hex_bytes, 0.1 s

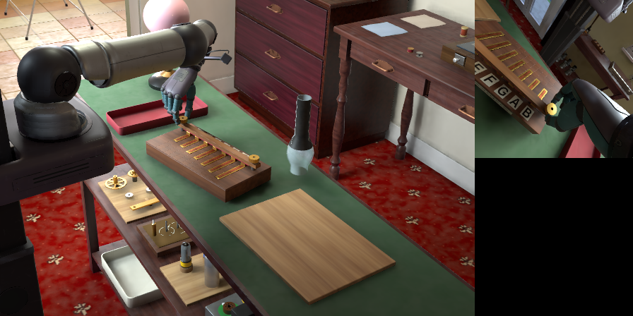R -136 857 1663, 0 100 0, -58 0 -81, 12, tips 15 27 125, 15 66 126, 7 43 74, -10 41 66, -22 39 59. Base. Camera 940, 1 51 86, 100 -2 0

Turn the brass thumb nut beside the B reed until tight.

7FD8057FF807806955FFF8038117EF8067EC7EF8017F77F3800800800800800800800800800
